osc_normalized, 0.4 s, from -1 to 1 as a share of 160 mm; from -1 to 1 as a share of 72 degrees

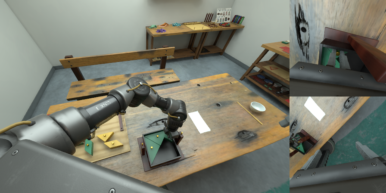R 433 -461 1209, 0 0 -100, 0 -100 0, 110. L 450 -56 831, 0 0 -100, -85 -52 0, 12. Base. Head 16 48. Camera 126 21 1548, 64 18 -74, 27 -96 0

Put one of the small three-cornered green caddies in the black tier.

[0.000, 0.000, 0.000, 0.000, 0.000, 0.000, -1.00, 0.001, -0.002, 0.004, 0.000, 0.000, 0.000, 0.50, 0.000, 0.000, 0.000, 0.000, 0.000]
